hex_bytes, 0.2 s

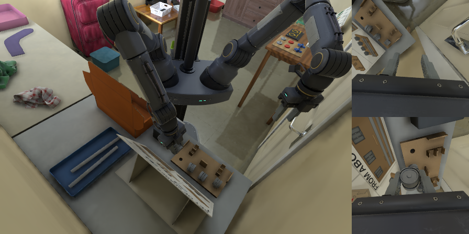R 102 719 438, 34 94 -5, 66 -20 72, 38. L 442 465 436, 0 100 0, 100 0 9, 46. Base. Camera 868, 10 76 64, 99 -13 0

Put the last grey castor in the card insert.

7E1882A5C94D8B8745FFF800800800800800800942800800800
